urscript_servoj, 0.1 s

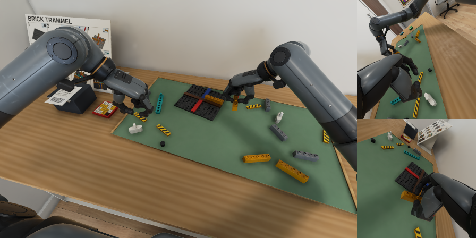R joints 55 41 -33 92 83 -81 -25, 620 -80 66, -2 -1 -100, 28 96 -1, 4, tips 17 31 107, 25 58 109, 6 45 65, -13 42 58. L joints 13 76 9 133 112 -82 -27, 418 220 124, 1 0 -100, -21 98 0, 7, tips 17 -30 107, 25 -63 109, 6 -44 75, -13 -40 67. Torso joints 503. Base. Camera 128 19 457, 66 16 -73, 24 -97 0
servoj([0.9563, 0.7153, -0.5819, 1.6063, 1.4452, -1.4109, -0.4388]) # right
rq_move(245) # right
set_thumb([0.017, 0.031, 0.107]) # right
set_index([0.025, 0.058, 0.109]) # right
set_middle([0.006, 0.045, 0.065]) # right
set_ring([-0.013, 0.042, 0.058]) # right
servoj([0.2200, 1.3179, 0.1606, 2.3250, 1.9469, -1.4343, -0.4725]) # left
rq_move(237) # left
set_thumb([0.017, -0.030, 0.107]) # left
set_index([0.025, -0.063, 0.109]) # left
set_middle([0.006, -0.044, 0.075]) # left
set_ring([-0.013, -0.040, 0.067]) # left
set_torso([0.503])
set_base([0.000, 0.000, 0.0000])

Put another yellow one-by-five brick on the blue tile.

servoj([1.0880, 0.5606, -0.6615, 1.3949, 1.3529, -1.3412, -0.3947]) # right
rq_move(255) # right
set_thumb([0.018, 0.035, 0.106]) # right
set_index([0.025, 0.055, 0.108]) # right
servoj([0.2177, 1.3167, 0.1623, 2.3239, 1.9478, -1.4345, -0.4744]) # left
rq_move(236) # left
set_thumb([0.017, -0.030, 0.108]) # left
set_index([0.025, -0.062, 0.109]) # left
set_middle([0.006, -0.044, 0.074]) # left
set_ring([-0.013, -0.040, 0.066]) # left
set_base([0.000, 0.000, -0.0005])
